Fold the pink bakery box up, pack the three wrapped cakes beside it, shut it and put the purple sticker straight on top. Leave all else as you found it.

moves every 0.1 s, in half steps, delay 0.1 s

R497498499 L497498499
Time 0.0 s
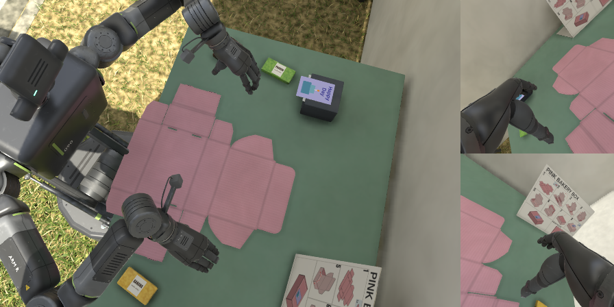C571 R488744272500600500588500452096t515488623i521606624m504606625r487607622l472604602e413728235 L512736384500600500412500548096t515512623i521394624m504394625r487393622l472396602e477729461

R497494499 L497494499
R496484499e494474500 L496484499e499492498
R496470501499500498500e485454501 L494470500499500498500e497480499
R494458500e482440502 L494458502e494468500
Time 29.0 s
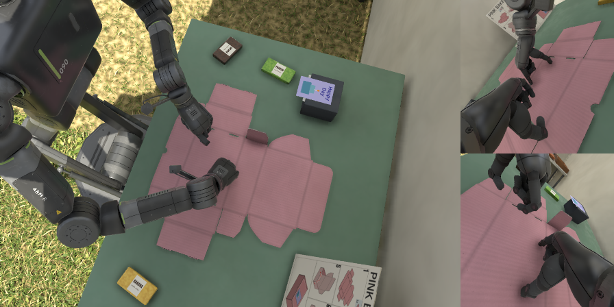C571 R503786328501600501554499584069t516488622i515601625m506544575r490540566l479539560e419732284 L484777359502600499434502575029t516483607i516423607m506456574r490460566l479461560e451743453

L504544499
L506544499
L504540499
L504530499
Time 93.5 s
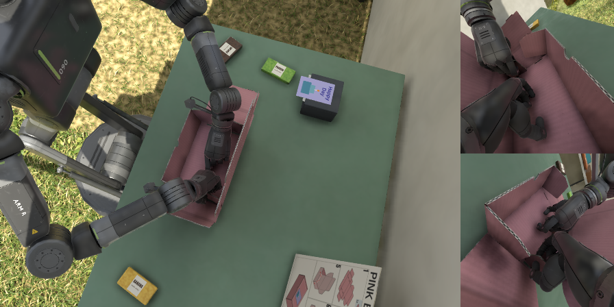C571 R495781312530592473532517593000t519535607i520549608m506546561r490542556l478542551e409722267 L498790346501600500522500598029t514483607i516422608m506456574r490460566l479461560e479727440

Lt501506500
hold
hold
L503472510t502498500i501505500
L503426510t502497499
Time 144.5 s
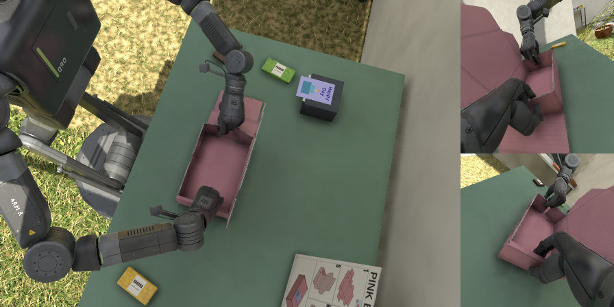C571 R492778304501600503539497592011t515528624i523553624m506554623r490543552l478541551e413716264 L503779365475593474494526596000t518458604i518445609m507454563r490458556l478459551e472727460

Rt501512497m500501500
hold
R491542491i500501500
R495534491505500509500t500509498i501503501m500502501r500499505l501499503
R498526488505498505500t500506500i501506502m500505502r500498512l501498507
R497516490505500503500t500505500i501507502m500506502r500498512l501498505
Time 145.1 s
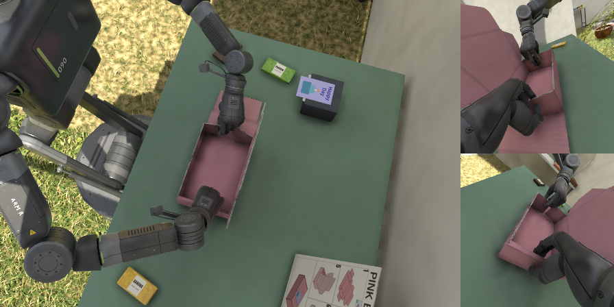C571 R492778304501600502538498593013t515528624i523555624m506556624r490542552l478541552e413716264 L503780365475593474494526596000t518458604i518445609m507454563r490458556l478459551e472727460

R497508492504502501500r500498512
R495506495504502499500t499505499r499499510l500500502
R497502496502500498500r499500509
R498500500500500498500r499500509
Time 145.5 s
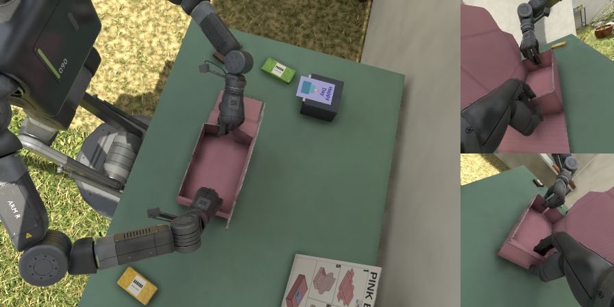C571 R492777303505600502538496592015t515532625i524561626m506561625r490540561l478539557e410715262 L503779364475593474494526596000t518458604i518445609m507454563r490458556l478459550e472727461

R498500502r500501508l501500502
Rr500502507
hold
hold
hold
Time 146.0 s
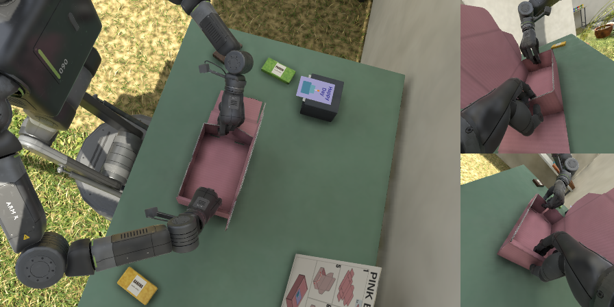C571 R492776303507600501538496592014t515533624i524561626m506561625r490540568l479539560e409715261 L503779364475593474494526596000t518458604i518445609m507454563r490458556l478459550e472727461

R502502502t500498500i500504500m500504500r500501503 L496514503t501490495i503513492
R502500502t500493500i500507500m500507500r500501502 L496508503t500498499i500503499m500500501
R502498502t500492500 L496504501503502504500t500501500i500499500m500499500
R500496502t500495500 L496500501t500502500i500499500m500499500
R500494500 L496498501t500503500i500498499
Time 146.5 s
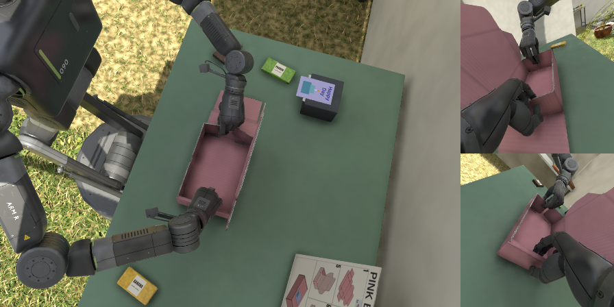C571 R492776303506600502538496592025t515527624i524567626m506567625r490541569l479539560e409715261 L503779365475593475494525597000t518459604i518444610m507454563r490458556l478459551e472727461

R498494500r500501500 Lm500501500
Rr500500499 L496498503t500501500i500499500
Ri500500499r500500498 Lt500498500
Rm501499499
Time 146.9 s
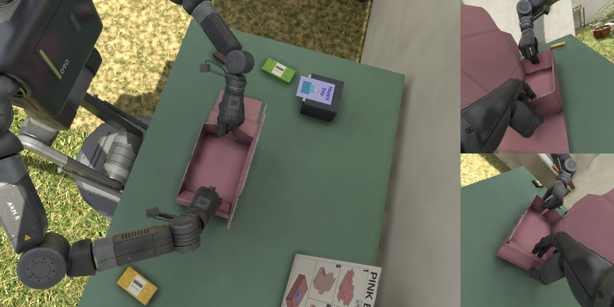C571 R492775303505600502538496592029t515525624i524568626m506569626r490542570l479539560e409714261 L503779365474593475494524597000t518462604i518442609m507454563r490458556l478459551e472726461

Rr500500498
Rr500499498
hold
R499502504501498494500t500505500i500496500m499500500 L498502500m500500501
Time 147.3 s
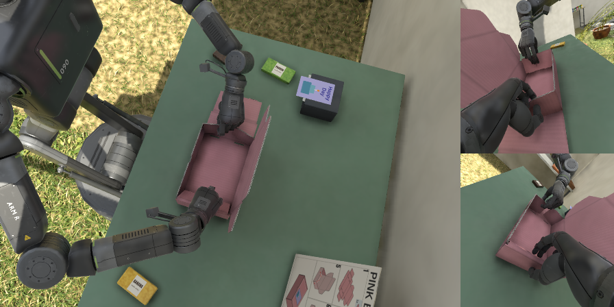C571 R492775303505600502538496592029t514525624i524569625m507569625r490541567l479539560e409714261 L503779365474593475494524597000t518460604i518442609m507454563r490458556l478459551e472726461

R499508508502498486500 L494508501501500504500
R497512506501500482500t500505500i500501500 L490512503503500506500
R494512503497500482500t501507498i499499499m500497499r500500499 L486514504503500508500
R494512499496500486500t503521493i499492498m500491497r500500497l500500498 L486516504503500508500m500500501
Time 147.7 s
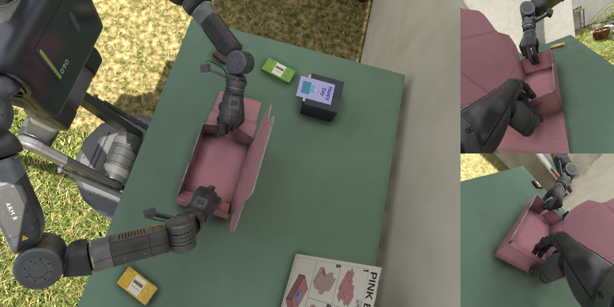C571 R492776303513599503537492593026t514527625i524567625m506569625r490541567l479539560e406715261 L502779365472593475494524597000t518460604i518442609m507454563r490458556l478459551e472727461

R494512499t504531487i498484495m500486494 L485518506503500508500
R495510497t505532486i498485495m499486495r500500497l501500497
R496508499502500502500t505531487i498486496r500500497 L489518506503502504500l500500499
R496508499503500504500i498487496r500501497l501501498 L488518504
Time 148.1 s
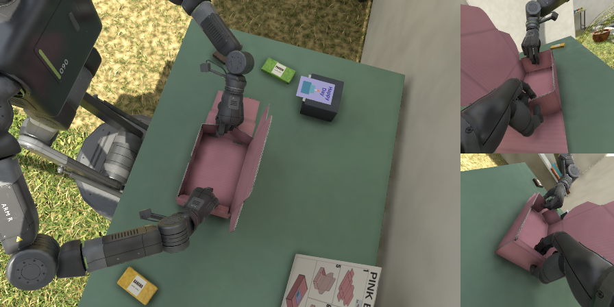C571 R492777303520598501536492593016t514533623i523563624m506563623r490541563l479539557e403716261 L502779365469592476492523597000t518460604i518442609m507453562r490458556l478459551e472727461

Rt505529488l500500498 Lm500501502
R498508500t505528488i498486495m500488495r500501497l500500498
Rl500500498
R498510502 Lm500502502r500500499l501500501
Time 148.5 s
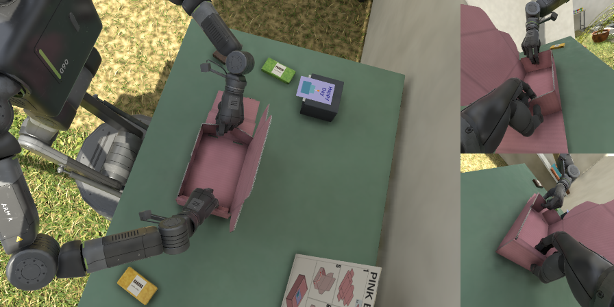C571 R492777302519598502536491593014t514534623i523563624m505564624r490542560l479540555e403716261 L502779365469592476492523597000t518460604i518442609m507453562r490458556l478459550e472727461

Rt505527488r500501497l500501498 Lm500502503
hold
hold
Rl500501499 L488504504t500504501i499495500m500502504r500501501l500500502
L488486504t500511501i499489499m500504508r500502504l501501504
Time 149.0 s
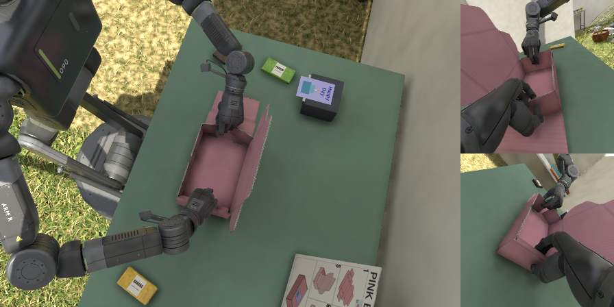C571 R492777302519598502537491593014t514534623i523563624m506564623r490543556l478541552e403716261 L502779365469592476492523597000t518460604i518442609m507454562r490458556l478459550e472727461

L494464501t499517502i498485498m499502508r500502505l501502508
L500448500500498502500t498518503i498484499m499503510r500501509l501501507e514478516
L504460499503484504500t497517508i498484508m499499507r500500505l500500503
L506480499505470505500t497516514i499487515m500499503r500500503l500500502
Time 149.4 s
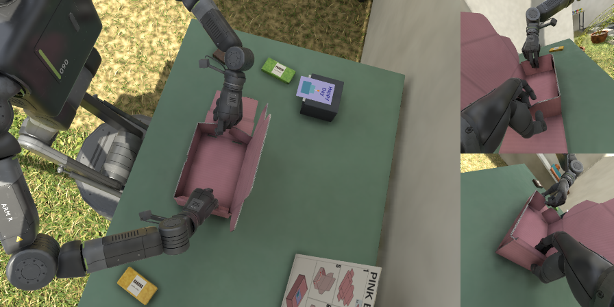C571 R492777302519598502537491593014t513535623i523563624m506564624r490543556l478542551e403716261 L500773365468592477492522597019t517476606i516427608m506458572r490460562l479461557e474724463

L508490499505464507500t499515515m500498499r500500501
L510490501503464508500
L508490501503462508500i500497502
L508490499505462507500
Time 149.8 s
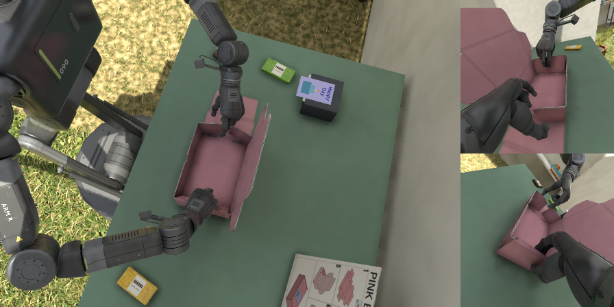C571 R492777302519598502537491593014t513535623i523563624m506564624r490543556l478542551e403716261 L502770365470591472468518593045t515495623i515414623m506456574r490460566l478461559e472722468

L508490499505462507500
L508490499505462507500
L508490499505462507500
L508490497505462505500
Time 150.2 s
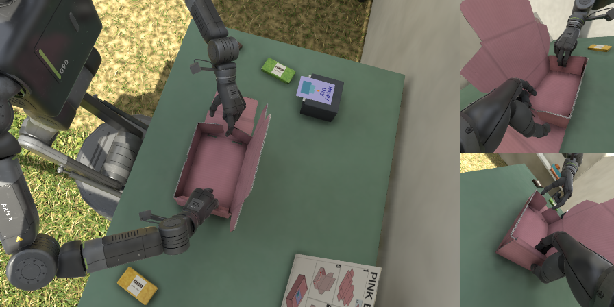C571 R492777302519598502537491593014t513535623i523563624m506564624r490543556l478542551e403716261 L504768365473591467442512581047t515495624i515410624m506456574r490460566l478461559e470722471

L508488497503462506500
L510490499503462508500
Rt506526489 L510490499505462507500
L508490497505462507500
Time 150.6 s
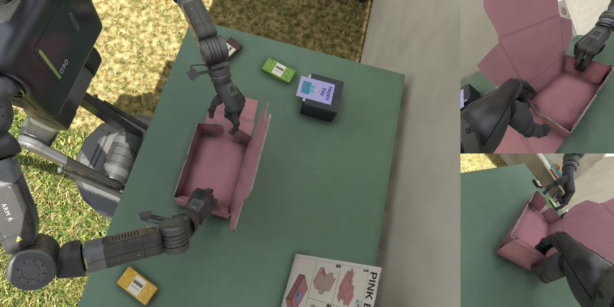C571 R492777302519598502537491593014t513535623i523563624m506564624r490543556l478542551e403716261 L505766364478590463422507562047t515496624i515410624m506456574r490460566l478461559e466727470

L508490499505462507500
L508490499505462507500
L508490499505464507500
L508494497505466507500
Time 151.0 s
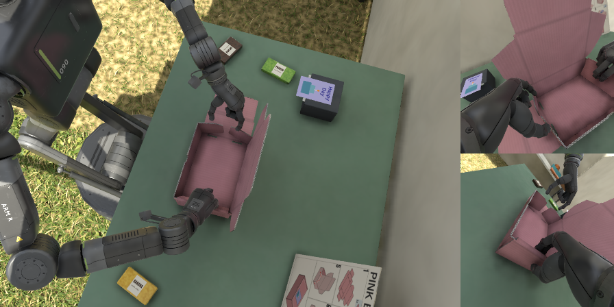C571 R492777302519598502536491593014t514535623i523563624m506564624r490543556l478542551e403716261 L507763364484591461407500538047t515496624i515410624m506456574r490460566l478461559e463732464

L506506499505478503500
L500518500
L498516500
hold
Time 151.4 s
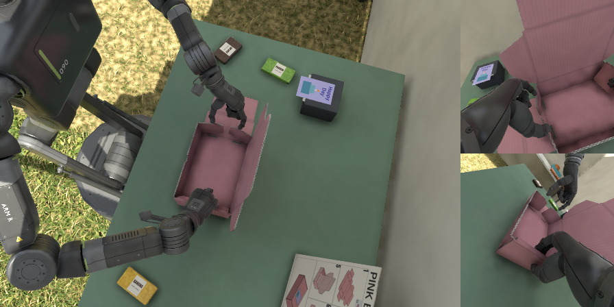C571 R492777302519598502536491593014t514535623i523563624m506564624r490543556l478542551e403716261 L508764363488591461402496522047t515496624i515410624m506456574r490460566l478461559e461736460

hold
Rt505520492i499489496m500491496 L502504502498504498500t500502501i500497502
Rt502507498i500496499m500497499 L503508504497506496500t500503501
Rt500499500i500501500m500501500 L501512504
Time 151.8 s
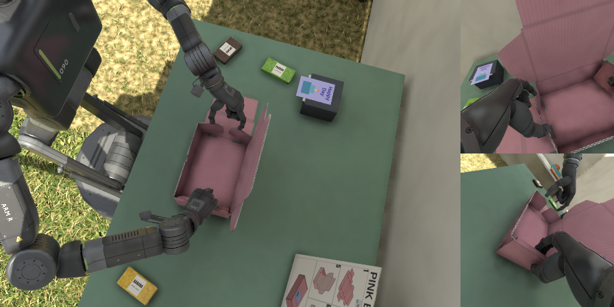C571 R492777302519598502536491593014t514535623i523563624m506564624r490543556l478542551e403716261 L508766363488591461403497523048t515496624i515409624m506456574r490460566l478461559e460736460

Rt500499500 L500512502500502498500
Rt500499500i499502500m500502500 L500512502
L500516500
Lt499500500
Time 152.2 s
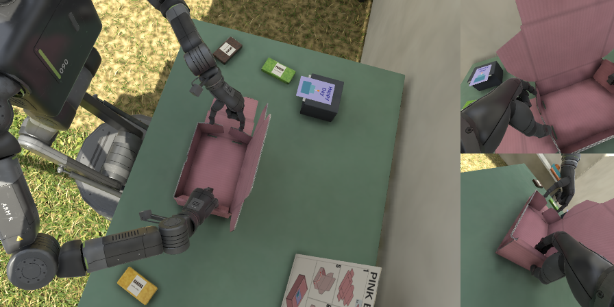C571 R492778303519598502537491593020t513531623i523565625m506566624r490544556l478542551e404716261 L509767364490591460403500525052t516499625i516408626m506456574r490460566l478461559e459736461

Ri500499500 Lt498500500
Rm500499500
Lt497500499i498499499
Rt501501499 Lt498498499i498501499
L498518500t499496498i499505495
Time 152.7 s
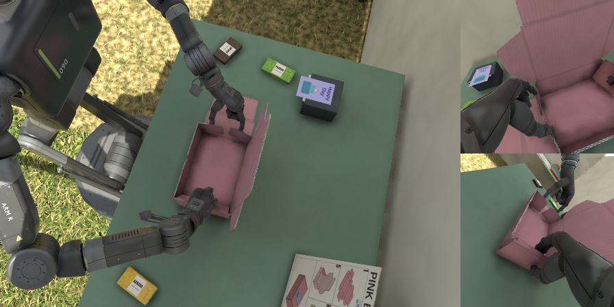C571 R492778303519598502537491593021t513531623i523566625m506567624r490544555l478542551e404716261 L509767364490591460403501525052t516499625i516408626m506456574r490460566l478461559e459736461

Rt501502499 L498520500t499493493i499507493
Rt502496501i501501500m500502501r500496511l501497508 L498520502i499508493
Rt502500501i501499500m500501501r500497510 L498516502t499496494i499507494
R498506498t502505500i500497500m500498500r500498506l501499504 L500510500t499495499i500505500
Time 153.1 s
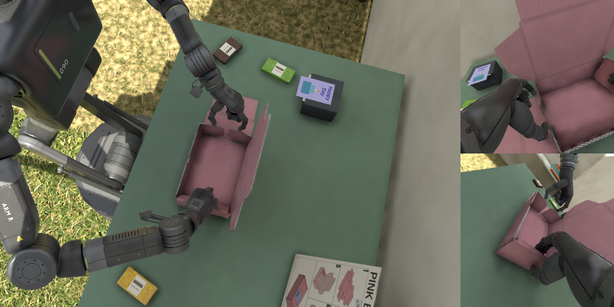C571 R492778303519598502536491593022t514530623i523566625m506567624r490542557l478541553e403716261 L509769364489591460403500525042t516492618i515414618m506456574r490460566l478461559e459736461

Rt501508498i499496499m500496499r499501499l501501498 Lt500485497i501513498m500500498r500499498l501500498
Rt500495501i500501500m500499501r500500503l500500502 L500504500t501499497i500500499m500501500r500500501l501500500
Rt500493501l500500502 L500502500t499503497m500500501r500500501
Rt500493502r500499505 Lt499507499l500500501
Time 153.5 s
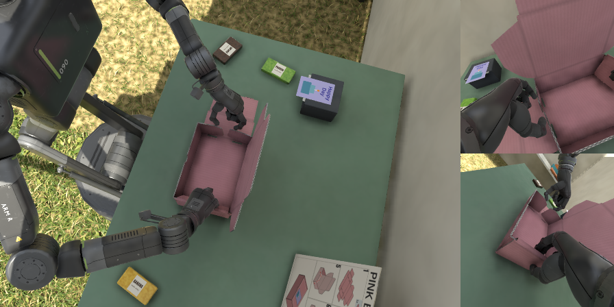C571 R492777303520598502536491593020t515531623i523565625m506566624r490541560l479539557e403716261 L508771364489591461403499525027t516483615i515424616m506456573r490460565l479461558e458737461

Rt500497501m501500500r500500506l500500501 L502500500t499503500
Rt500500501 L502500500
Rt500501500r500500506
Rr499500507
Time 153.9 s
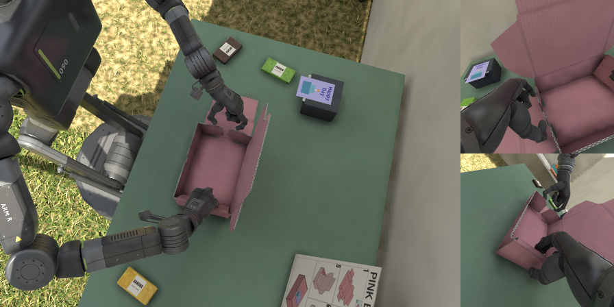C571 R491777302520598502536491593028t515525625i524568625m507568626r490540562l478539559e403716260 L508771364489591461403499525038t515490614i515417615m506456574r490460566l479461559e458737461

Rr499500508
Rr499501508
Rm499498499r500502507 L504500499
Rr500503507
